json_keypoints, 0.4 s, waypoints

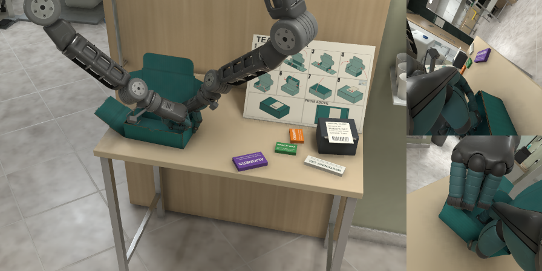R 82 -54 822, 9 -4 -100, -22 98 -6, 3, tips 17 39 122, 25 58 125, 5 57 124, -12 55 120. L 21 -47 862, 41 -7 -91, -16 97 -15, 0, tips 18 -39 104, 20 -51 103, 6 -44 68, -10 -41 61. Base. Camera -1166 -656 1807, 74 33 -59, 40 -92 -1
{"right": {"points": [72.1, -49.1, 941.4, 85.0, -65.0, 822.6, 80.0, -42.2, 821.3], "thumb": [16.6, 39.1, 122.3], "index": [25.4, 58.4, 124.8], "middle": [4.6, 56.6, 124.2], "ring": [-11.6, 55.5, 120.3]}, "left": {"points": [-28.8, -38.6, 970.9, 19.3, -37.6, 860.5, 22.6, -57.1, 863.6], "thumb": [17.8, -38.9, 104.2], "index": [19.9, -50.7, 103.0], "middle": [6.1, -43.7, 68.3], "ring": [-9.9, -41.2, 60.7]}, "base": [0.0, 0.0, 0.000]}

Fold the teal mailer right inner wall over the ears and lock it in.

{"right": {"points": [71.8, -50.1, 936.3, 84.0, -64.4, 817.4, 79.6, -45.0, 816.3], "thumb": [16.2, 63.7, 111.0], "index": [19.4, 35.4, 113.8], "middle": [4.8, 47.3, 119.6], "ring": [-11.6, 54.5, 119.9]}, "left": {"points": [-29.8, -33.8, 953.7, 18.4, -30.2, 843.4, 21.6, -50.1, 846.1], "thumb": [17.7, -40.3, 104.8], "index": [19.7, -49.7, 106.5], "middle": [6.1, -43.7, 68.2], "ring": [-9.9, -41.2, 61.4]}, "base": [0.0, -0.2, 0.000]}
